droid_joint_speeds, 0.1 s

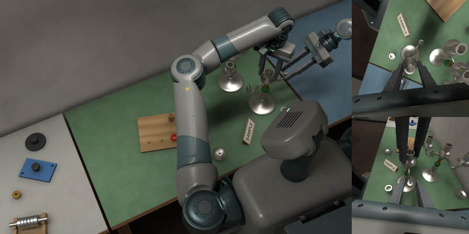R joints 92 78 -96 110 -46 59 -66, 519 -309 152, 9 76 -64, 99 -12 0, 34. L joints 97 -14 -80 75 94 -99 -143, 515 -227 190, 0 0 -100, 80 60 0, 45. Torso joints 685. Base. Camera -279 407 1388, 53 -17 -83, -38 -92 -5

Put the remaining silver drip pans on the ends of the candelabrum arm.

[0.03, 0.04, 0.02, -0.04, 0.03, 0.09, -0.03, 0.74, 0.07, 0.01, 0.02, -0.01, 0.07, -0.02, 0.00, 0.65, 0.008, 0.000, 0.000, 0.00]
